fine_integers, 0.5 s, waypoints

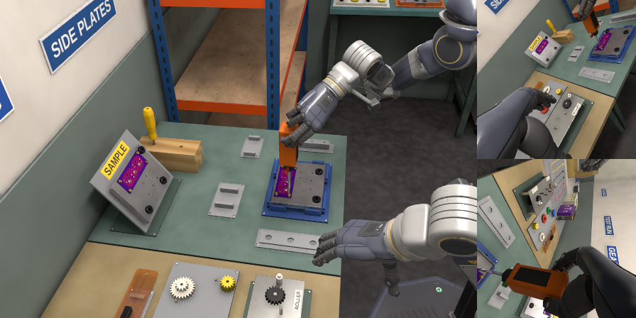R 485 -199 230, 64 -33 -70, 47 88 1, 36, tips 16 21 124, 24 72 125, 7 72 126, -11 43 56, -22 42 51. L 481 220 252, 0 0 -100, -62 78 0, 96, tips 15 12 123, 21 -106 124, 4 -106 125, -13 -107 122, -28 -104 102. Base. Camera 722 635 864, -10 -77 -63, -98 17 -6
48499,-19925,22999,5790,22788,-2292,3608,1555,2114,12430,2420,7194,12532,674,7250,12579,-1055,4340,5552,-2216,4197,5091,48055,22023,25236,10355,-29660,26,9600,1503,1198,12309,2111,-10566,12423,401,-10620,12530,-1254,-10690,12154,-2815,-10437,10222,0,0,0

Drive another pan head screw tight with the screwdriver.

48318,-20219,23257,5788,22769,-2288,2076,1717,5227,11420,2215,5633,12132,561,5733,12067,-1028,4309,5550,-2150,4119,5122,48055,22032,25234,10352,-29652,24,9600,1501,1198,12309,2112,-10566,12424,401,-10620,12530,-1257,-10691,12154,-2817,-10436,10223,6,6,0
